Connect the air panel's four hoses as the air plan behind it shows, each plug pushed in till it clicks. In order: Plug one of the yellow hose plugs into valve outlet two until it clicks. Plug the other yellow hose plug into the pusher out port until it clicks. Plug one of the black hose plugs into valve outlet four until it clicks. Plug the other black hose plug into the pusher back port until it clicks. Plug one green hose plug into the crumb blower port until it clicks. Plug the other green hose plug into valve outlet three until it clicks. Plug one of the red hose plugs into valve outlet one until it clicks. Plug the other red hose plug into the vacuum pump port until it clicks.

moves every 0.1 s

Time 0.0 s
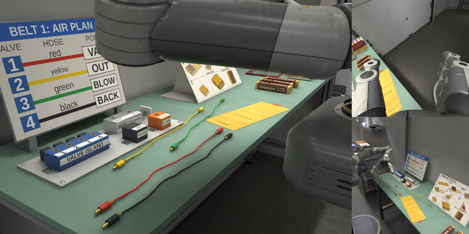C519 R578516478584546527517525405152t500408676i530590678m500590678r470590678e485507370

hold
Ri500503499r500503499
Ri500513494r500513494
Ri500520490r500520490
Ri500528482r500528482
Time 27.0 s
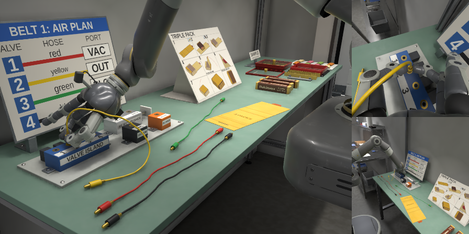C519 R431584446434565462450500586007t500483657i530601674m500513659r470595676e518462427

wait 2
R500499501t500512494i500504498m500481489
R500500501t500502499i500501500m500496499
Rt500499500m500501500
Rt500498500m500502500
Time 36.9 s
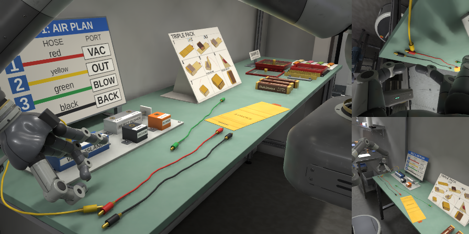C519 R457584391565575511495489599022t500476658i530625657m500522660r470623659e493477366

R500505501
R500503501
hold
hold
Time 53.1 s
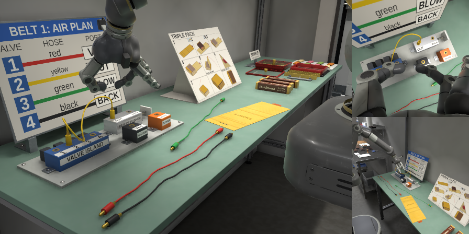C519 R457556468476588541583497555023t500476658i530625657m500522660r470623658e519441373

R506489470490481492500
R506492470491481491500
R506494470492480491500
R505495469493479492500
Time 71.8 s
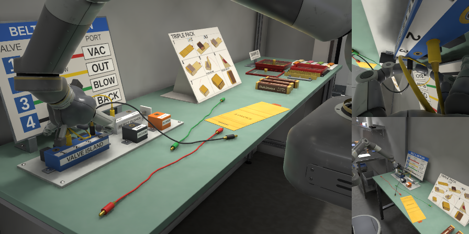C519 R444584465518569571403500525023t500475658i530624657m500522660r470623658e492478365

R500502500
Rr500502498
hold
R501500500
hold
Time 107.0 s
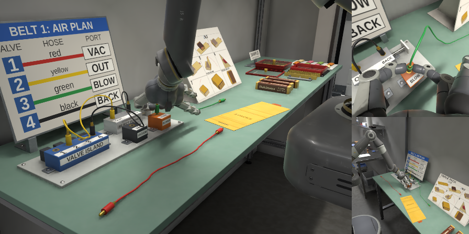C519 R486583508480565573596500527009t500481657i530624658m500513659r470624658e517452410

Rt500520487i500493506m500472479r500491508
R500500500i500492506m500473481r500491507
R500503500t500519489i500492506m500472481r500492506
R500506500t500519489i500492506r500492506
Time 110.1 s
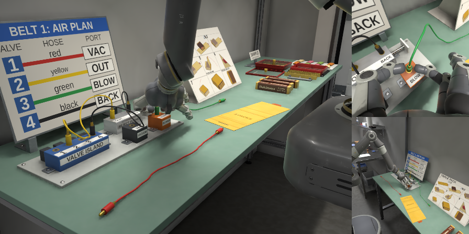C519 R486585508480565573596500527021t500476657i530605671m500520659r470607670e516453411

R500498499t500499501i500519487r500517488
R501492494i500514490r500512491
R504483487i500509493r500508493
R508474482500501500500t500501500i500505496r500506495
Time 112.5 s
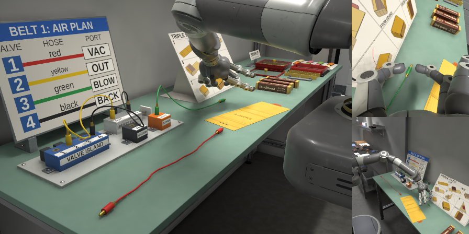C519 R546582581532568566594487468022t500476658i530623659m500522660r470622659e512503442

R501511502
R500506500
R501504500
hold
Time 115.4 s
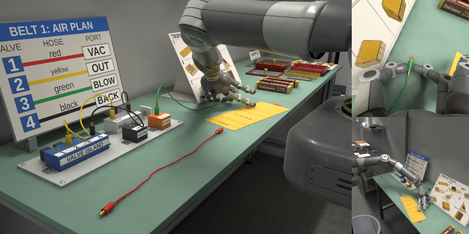C519 R547598581530573562594488469008t500482658i530621660m500513660r470625657e516511447

Rt500517489i500494505m500474481r500493506
Ri500494505m500474481r500493506
Rt500518488i500495504m500472479r500492506
Rt500520488i500496503m500470479
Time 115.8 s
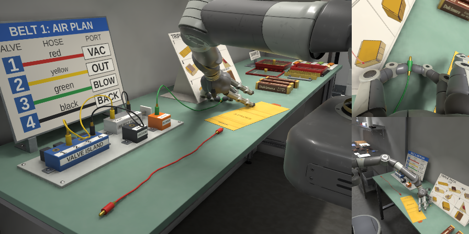C519 R548597581531573562594487469007t500483657i530613667m500512659r470621660e516511447

Rt500520487i500496503r500492506
Rm500470478r500492506
hold
hold
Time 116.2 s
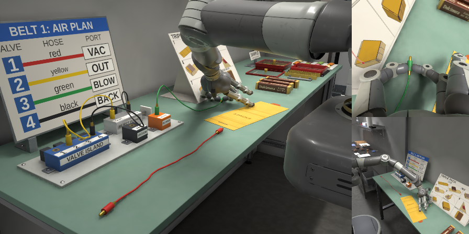C519 R548597581531573561594486469006t500483658i530609670m500513660r470618662e516511447

R498492501
R497482501501499502500
R496471500500498502500i500499500m500469477r500492505
R495464498498495502500t500517489i500498501m500473481r500492505
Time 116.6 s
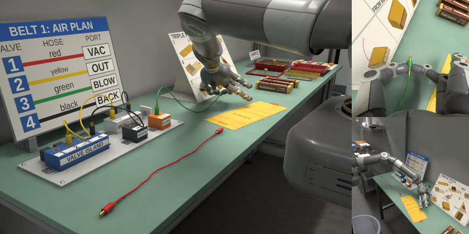C519 R546588581528573562595488471006t500483658i530607671m500512660r470610668e516505446

R490461491495491502500t500514491i500497502m500478485r500492505
R487460484493487502500i500495503m500477485r500492505
R484461481492485502500t500516490i500496502m500474482r500492505
R484463480491484502500t500518488i500500499m500472479r500494503
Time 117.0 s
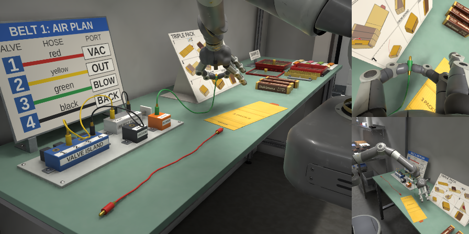C519 R540571574514580559599489492006t500483658i530603673m500512660r470600674e521481443

R484466480491483501500t500520487i500499500m500469477
R483468480491482501500i500497502
R482471478490482500500t500521486i500494503m500468476r500498501
R482474477489482499500i500496502r500497501
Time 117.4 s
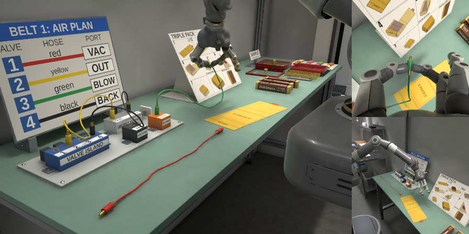C519 R531558564499587550597490520006t500483658i530599675m500513661r470597676e530463439

R480478476489482498500
R479482476490481498500i500498501
R478485475490481497500
R479487475490481496500
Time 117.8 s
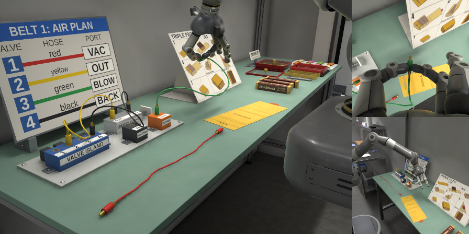C519 R522550553490593535587491548006t500484658i530597676m500513661r470595676e535455435

R478490475490481495500
R478491475491481495500
R478493475491480494500
R478494475491480493500
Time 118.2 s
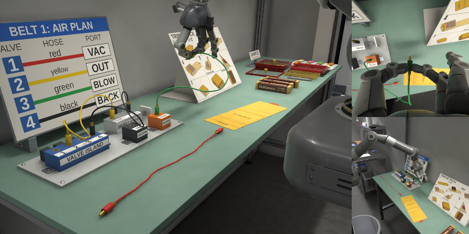C519 R512546542490597520568492573006t500484658i530597676m500513661r470595676e536453434

R478495475492481492500
R477496474493481492500
R477497474494480492500
R478498475494480491500
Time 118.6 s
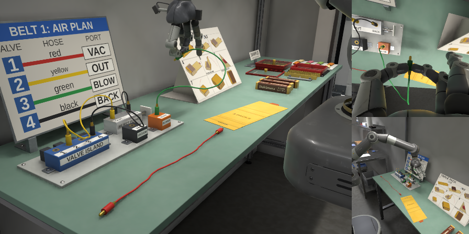C519 R502544530497600510542493590006t500484658i530597676m500513661r470595676e533453432

R477498475495480490500
R477499475495480490500
R477499474496481490500
R478500474498481490500
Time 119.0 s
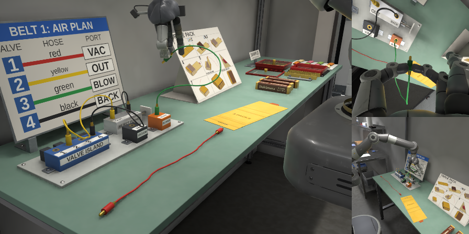C519 R492544519510599505512494599006t500484658i530597676m500513661r470595676e527455429

R477500474498480490500t500519488i500499500m500470478r500499500
R477500473499480490500t500516490i500498501m500474482r500497501
R477501473500481490500t500513492i500496501m500478486r500495502
R477500473501481490500t500511493m500481488r500497501
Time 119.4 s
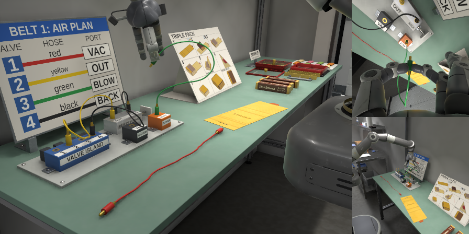C519 R482544507523597509481495598006t500484658i530594677m500513661r470591677e520455421

R477500473502480490500t500510494m500483489r500500501
R477501473502480490500r500502499
R477502472503481490500i500501500r500503499
R477502472504481490500
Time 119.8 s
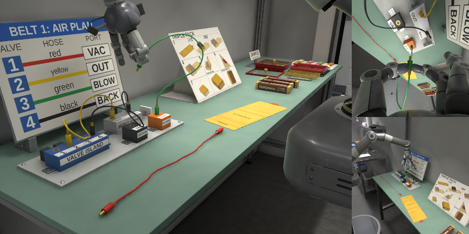C519 R472544496532592522452496588006t500483658i530593677m500513661r470593677e514455411

R477502471505481491500
R477503471505481492500e489499469
R477504471505481492500
R476504470506481493500i500501499
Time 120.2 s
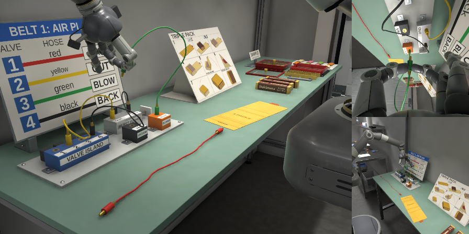C519 R462546483534586538428497570006t500483658i530593677m500513661r470594677e510454398

R476505470507481493500
R477506469507481494500
R476508469507482495500
R476510469508482495500
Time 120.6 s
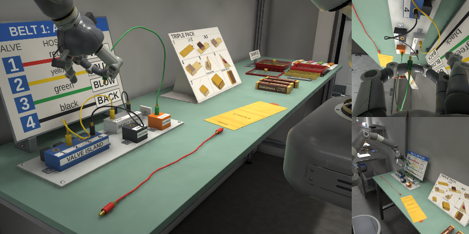C519 R451548470528578556411498546006t500483658i530594676m500513661r470594677e508453385

R477515469508482496500
R478521470508483497500
R481528474508484497500
R484534478507484497500
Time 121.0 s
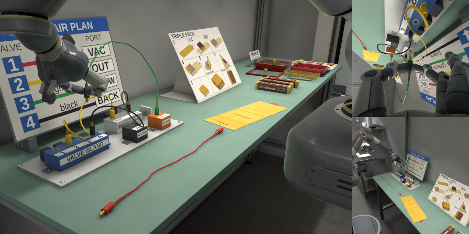C519 R441559458515569571402499522006t500483658i530594676m500513661r470594677e504456372

R488535484506486498500t500512493m500479487r500501499
R493533490505489499500t500514491m500477484
R496527495503493500500t500516490m500474481
R498522497t500518488m500471478
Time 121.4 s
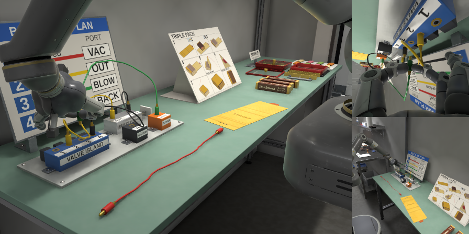C519 R438572455506564577400500508006t500483658i530594676m500512661r470594676e500464364

R499515498m500472479r500499501
R500510499t500515491i500496502m500476483r500496502
R500505500t500511494i500495502m500481488r500494502
R500503501t500510494i500497501m500482489r500498501
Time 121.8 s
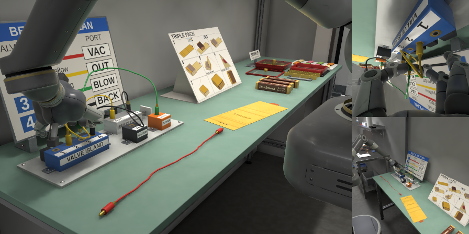C519 R438576454506564577400500508006t500483659i530591678m500512661r470590678e498467364

Ri500501500r500501500
hold
Ri500503499r500502499
hold
R501500500
R501501500
R501502500
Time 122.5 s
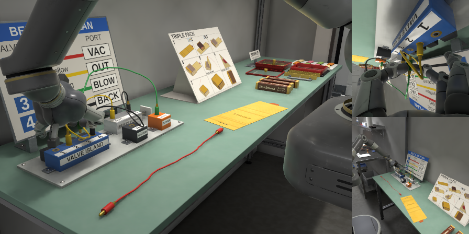C519 R438576454506564577400500508006t500483659i530594677m500512661r470593677e498467364

R502504500
R502506500
R501506500
R500505500
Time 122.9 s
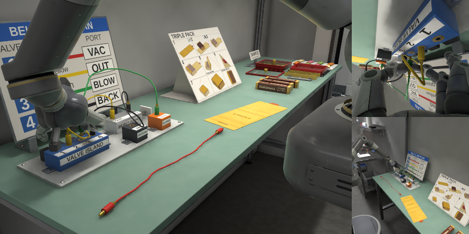C519 R439579454506564577400500508006t500483659i530594677m500512661r470593677e497468364

R499505500
R500505500
R500506500
R500506500
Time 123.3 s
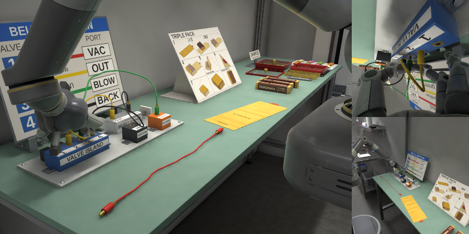C519 R438581454506564577400500508006t500483659i530594677m500512661r470593677e496470364

R500504501
Rt500511493m500481487r500501500
Rt500513492i500501500m500478485
Rt500515491m500475483
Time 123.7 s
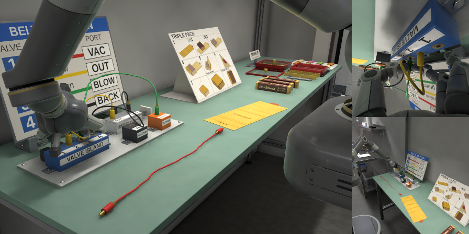C519 R438582454506564577400500508006t500483659i530594677m500512661r470594677e496470364

Rt500517489m500473480
Rt500519487m500470477
Rt500521486m500468475
R501503500
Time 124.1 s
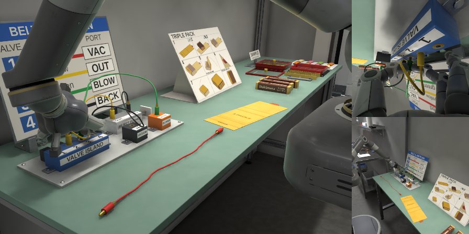C519 R438582454506564577400500508006t500483659i530595677m500512661r470594677e496470364

R501506500
R500507500
R500506500
hold
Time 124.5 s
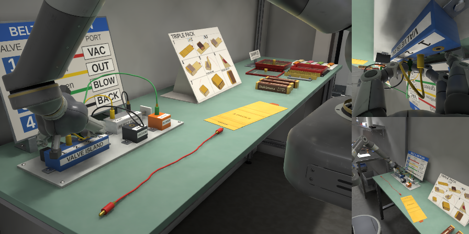C519 R438583454506564577400500508006t500484659i530595677m500512661r470594677e496471364

hold
R501504500
hold
hold
R501502500t500520486i500502499m500469477r500502499
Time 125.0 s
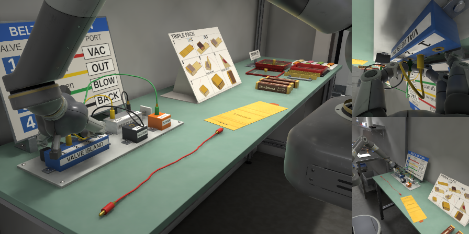C519 R438583454506564577400500508005t500484659i530595677m500512661r470594677e496471364

R501500500500500500500t500511492i500513493m500482487r500513493
Rt500500498i500521487m500499497r500517491
R501499501t500495499m500507499r500521487
R500499503499500500500t500494500i500516489m500508500r500518488
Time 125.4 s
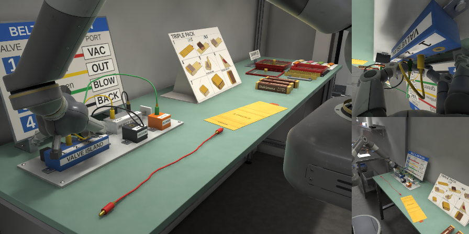C519 R438583455506564577400500508010t500482658i530614665m500515659r470613666e496471364

R500498505t500494500i500512491m500508501r500514489
R500499505499500500500t500497500i500508493m500503500
R500499504499500500500t500499500
R500499502499500500500i500503497m500499500
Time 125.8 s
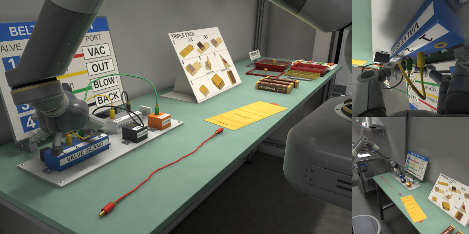C519 R438583456506565576400500508019t500478658i530620661m500520660r470624658e496470366

Rt500501500
Ri500505496
Ri500505496
Rt500504500i500503497m500496500
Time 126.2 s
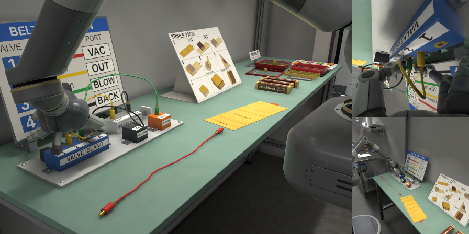C519 R438582456506565575400500508017t500479658i530624658m500519660r470624657e496470366

Rt500505500m500495500
Rm500495500
Rt500501500m500495500
Rt500502498i500502498m500494497r500499501
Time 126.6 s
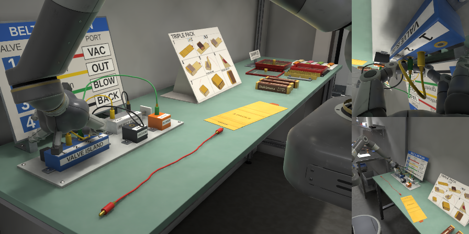C519 R438582456506565575400500508010t500482658i530621660m500515661r470624657e496470366

Rt500510494i500499500m500482489r500495504
Rt500517489i500496503m500473480r500493506
Rt500519488i500494505m500472479r500492506
R500500500t500519488i500495504m500471479r500492506
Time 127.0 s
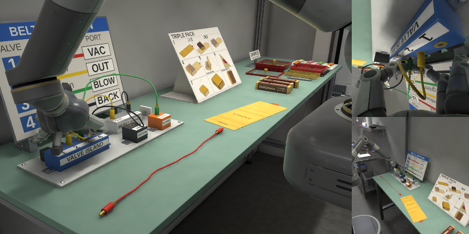C519 R438583457506565575400500508007t500483657i530613667m500513659r470617663e496470366

R500503500i500496503r500492506
R500506500i500496503r500492505
R500509500r500492505
R500512500i500497502r500492505
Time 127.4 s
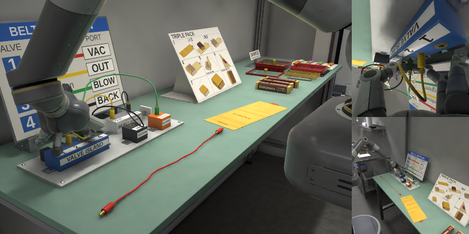C519 R438583457506565576400500508007t500484656i530609669m500514659r470607670e496471366

R500513500r500492505
R500514500m500470479r500492505
R500511499
hold
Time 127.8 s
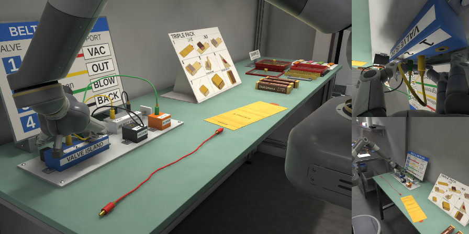C519 R438584457505565576400499508007t500483656i530608670m500514659r470599675e495472366

hold
R500508499
R500504499
R500501500
R500499500
